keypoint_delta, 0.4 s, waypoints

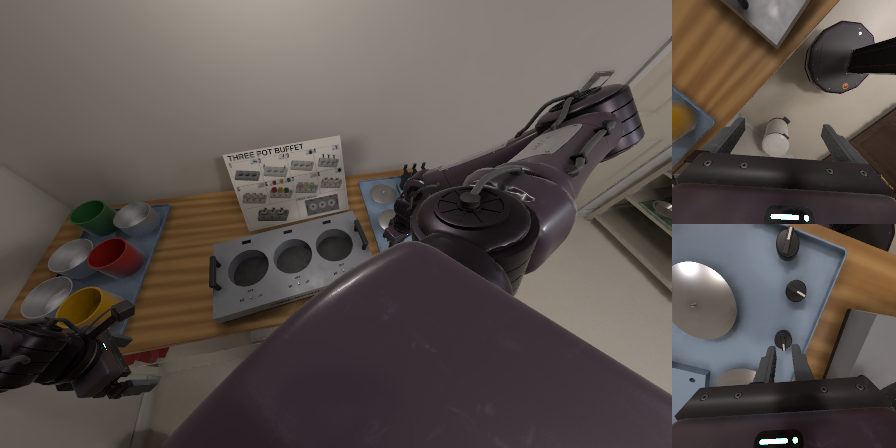R 211 696 392, 0 100 0, -85 0 -53, 22. L -416 548 28, 1 100 0, 76 0 -64, 110. Base. Head -49 55. Camera 762, 0 82 57, 100 0 0

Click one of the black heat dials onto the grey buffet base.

R501532500500500502502500500 L500500500 B500500500
